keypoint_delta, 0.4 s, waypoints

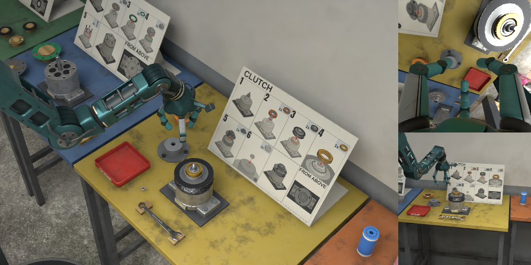R -53 1173 1137, 1 100 1, -79 1 -61, 55, tips 0 -36 152, 31 18 152, -31 18 152. Camera 2177, 0 72 69, 100 0 0

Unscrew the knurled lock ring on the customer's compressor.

R540505392510501487486500507t500500500i500500500m499500500
